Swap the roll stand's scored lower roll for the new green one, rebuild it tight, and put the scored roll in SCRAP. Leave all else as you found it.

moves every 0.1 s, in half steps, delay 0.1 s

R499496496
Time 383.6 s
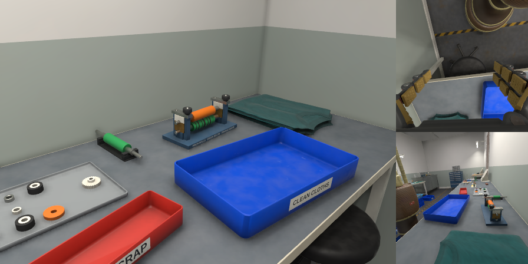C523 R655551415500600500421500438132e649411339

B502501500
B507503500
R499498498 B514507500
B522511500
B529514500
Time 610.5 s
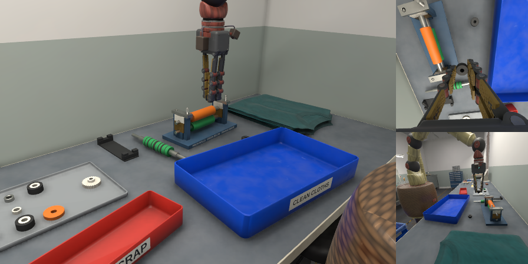C523 R508564474501600500569499427025e552440395

R445496507501384502500
R449500506501382502500
R455508506501388502500
R467518503501424502500
R482526502501464502500
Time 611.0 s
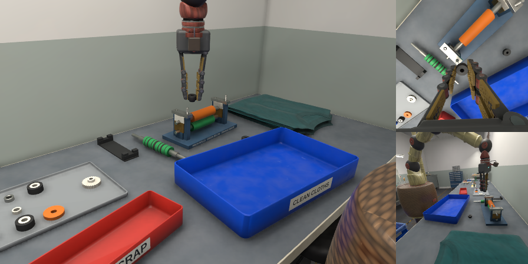C523 R495565476500600500598500520025e545446398

R494520500
R499506498502498499500
hold
hold
hold
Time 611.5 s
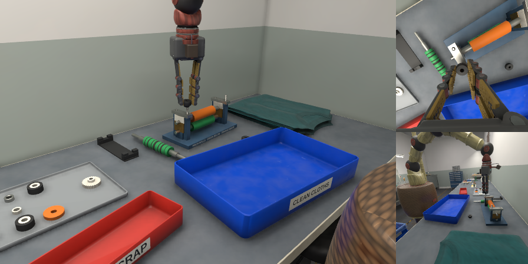C523 R492569476500600500593500536025e543449399

hold
hold
R504496501
hold
R504496499
hold
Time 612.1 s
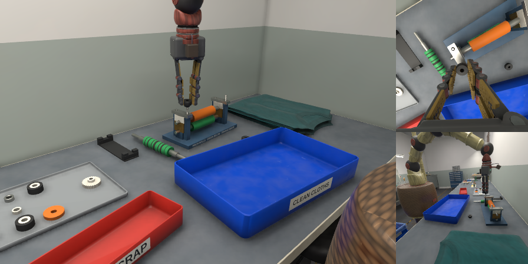C523 R492569476500600500593500536025e543449399

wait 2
R502502499
R504506499
R504512499
R502514499
R502520499
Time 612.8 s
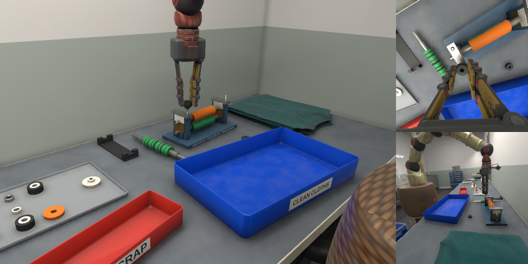C523 R492570476500600500593500536025e543450399

R500520500
R500508500
R502498499501500502500
hold
hold
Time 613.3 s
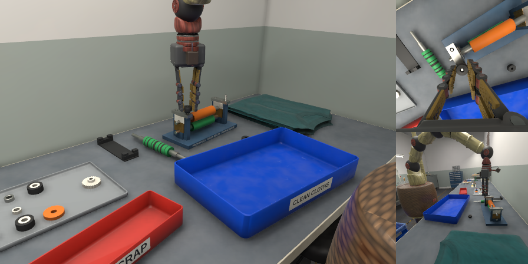C523 R492574476500600500593500536026e543452400

R502498499501548502500
R502498499501598502500
R504498499501626502500
R504498499501628502500
R504498499501628502500
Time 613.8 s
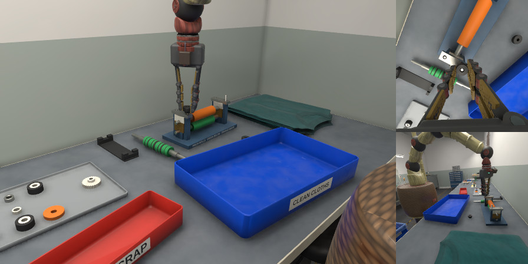C523 R492574476500600500592500461025e543451400

R504498499501626502500
R504498499501626502500
R503498497501628502500
R503498497500628500500
R503498497500628500500
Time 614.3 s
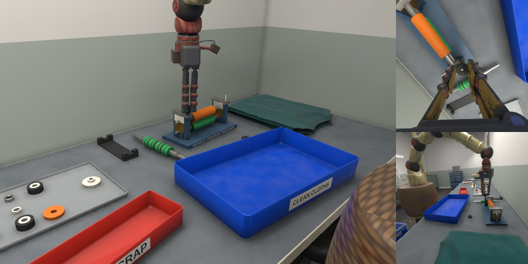C523 R492574476500600500517500401025e543451400

R502498495500628500500
R502498495500628500500
R502498495500628500500
R502498495500628500500
R502498495500626500500
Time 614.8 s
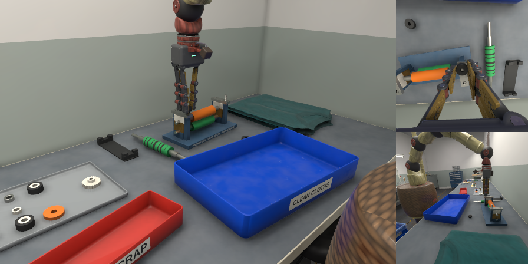C523 R492574476500600500419500442025e543451400

R501498496500626500500
R501498496500628500500
R501498496500628500500
R499498496500628500500
R499498496500628500500
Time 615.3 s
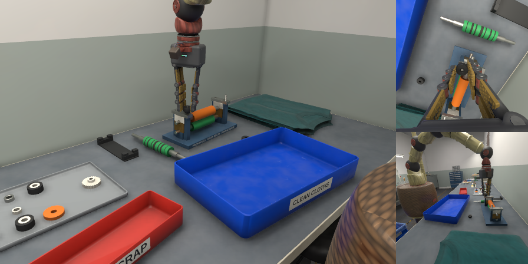C523 R492574476500600500412500547025e543451400

R499498496500628500500
R499498498500626500500
R499498498500626500500
R499498498500620500511
R501498497500580500500
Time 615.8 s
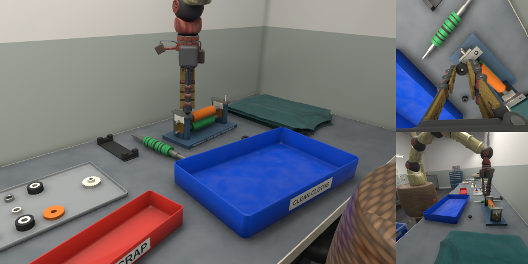C523 R492574476500600500503500600025e543451400

R501500497500536500500
R501500497500504500500
R501500497500492500500
R501496497501486502500
R501494497501480502500
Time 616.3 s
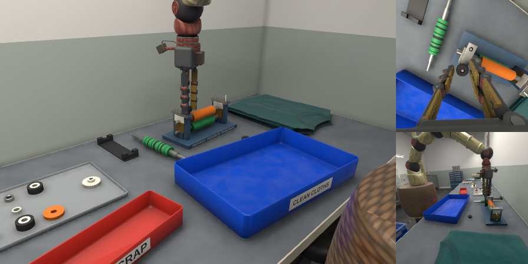C523 R492575476500600500525500597037e542452400

R504494499500444500500
R502496499500404500500
R502498499500380500500
R502496499500376500500
R504496499500376500500
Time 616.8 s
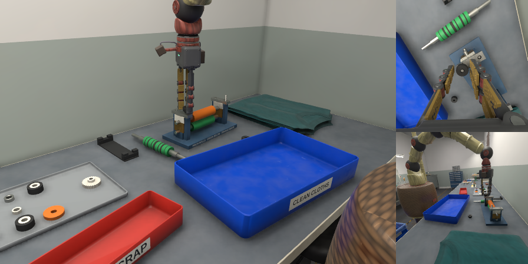C523 R492575476500600500458500591037e543451400

R504496499500376500500
R504496499500376500500
R502496499500374500500
R502496499500374500500
R502498499500376500500
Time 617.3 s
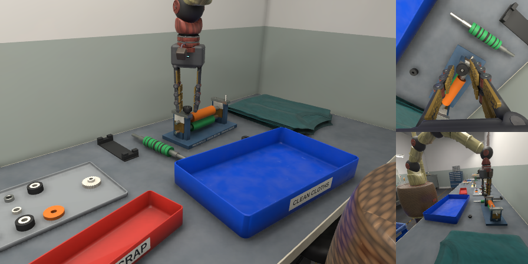C523 R492575476500600500400500504037e543451400

R502496499500376500500
R502496499500376500500
R502496499500376500500
R501496497501376502500
R501496497501376502500
